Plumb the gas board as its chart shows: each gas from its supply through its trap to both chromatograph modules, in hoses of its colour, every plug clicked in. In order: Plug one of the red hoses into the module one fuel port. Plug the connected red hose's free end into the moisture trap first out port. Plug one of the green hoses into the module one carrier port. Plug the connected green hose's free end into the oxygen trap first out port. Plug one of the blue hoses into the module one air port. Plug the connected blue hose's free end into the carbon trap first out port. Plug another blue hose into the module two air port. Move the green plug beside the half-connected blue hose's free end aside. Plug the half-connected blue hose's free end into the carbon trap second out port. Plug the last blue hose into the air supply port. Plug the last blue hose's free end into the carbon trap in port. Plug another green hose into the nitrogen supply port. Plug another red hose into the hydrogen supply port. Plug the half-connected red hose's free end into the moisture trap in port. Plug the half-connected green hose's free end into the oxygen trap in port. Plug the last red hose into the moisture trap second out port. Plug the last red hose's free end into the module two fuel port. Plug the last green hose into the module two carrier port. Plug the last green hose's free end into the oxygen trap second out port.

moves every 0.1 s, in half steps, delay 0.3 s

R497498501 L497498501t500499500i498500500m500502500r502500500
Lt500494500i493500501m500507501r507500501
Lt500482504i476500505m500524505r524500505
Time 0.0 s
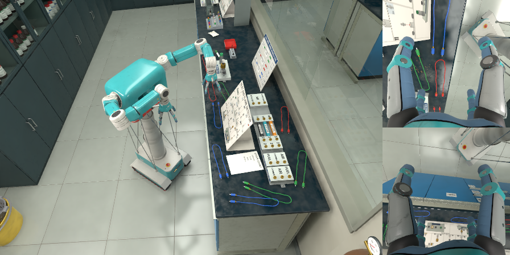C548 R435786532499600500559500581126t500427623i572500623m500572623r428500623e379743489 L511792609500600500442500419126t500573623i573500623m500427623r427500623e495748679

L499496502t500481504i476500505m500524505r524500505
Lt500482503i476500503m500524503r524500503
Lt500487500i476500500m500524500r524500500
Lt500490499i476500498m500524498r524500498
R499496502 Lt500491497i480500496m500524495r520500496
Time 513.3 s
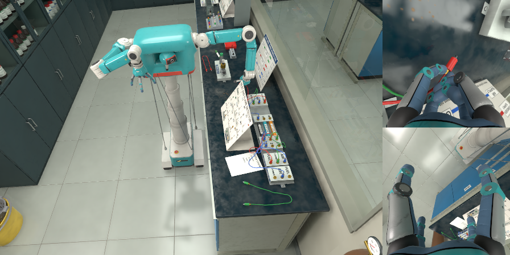C548 R402736559499600501600501504126t500427623i572500623m500572623r428500623e339714572 L578830661498585553414471542000t500483596i507500624m500516568r492500624e577715652

L537492483489494448500
L541486480483494447500
L545480476478498449500
L551468467474506459500
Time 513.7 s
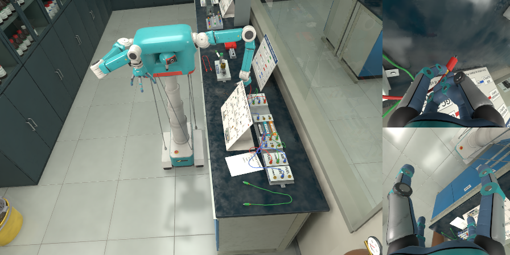C548 R402736559499600501600501504126t500427623i572500623m500572623r428500623e339714572 L588828658532580551409511541000t500482596i507500624m500517568r492500624e577716650

L556458459470516468500
L554450453472526479500
L548448453475536492500
L542446452480544500500
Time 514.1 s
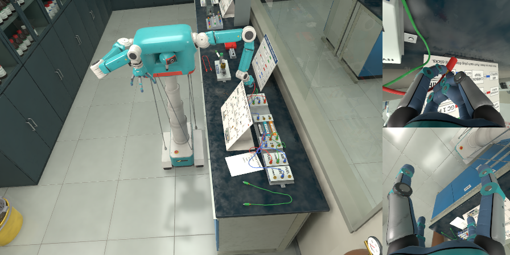C548 R402736559499600501600501504126t500427623i572500623m500572623r428500623e339714572 L600822650559574533420546538000t500482596i507500624m500517568r492500624e576713653

L536446455487550505500
L534444456492554508500
L532442455496556509500
L529446458498556510500
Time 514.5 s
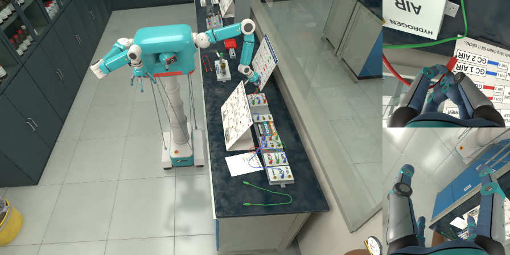C548 R402736559499600501600501504126t500427623i572500623m500572623r428500623e339714572 L608812640565575506433554551000t500483596i507500624m500516568r492500624e574701661

L526450459500554511500
L524450458502554510500
L524450454502554510500
L523452451502554510500
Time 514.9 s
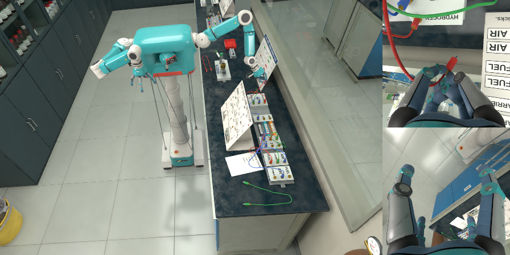C548 R402736559499600501600501504126t500427623i572500623m500572623r428500623e339714572 L615800629556580478456551574000t500482596i507500624m500517568r492500624e569691668

L520454448501554509500
L517456440498554510500
L512460431498554510500
L504468424495552511500
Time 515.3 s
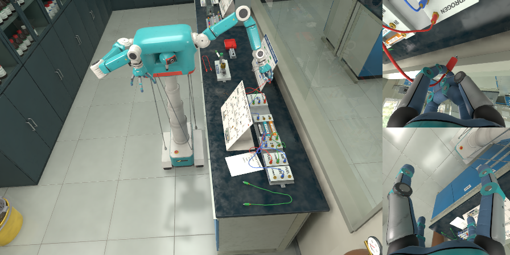C548 R402736559499600501600501504126t500427623i572500623m500572623r428500623e339714572 L619790618538584461487547588000t500483596i507500624m500517568r492500624e567687667

L495480420491544511500
L483496412486534512500
L470512407484524513500
L457532406480512516500
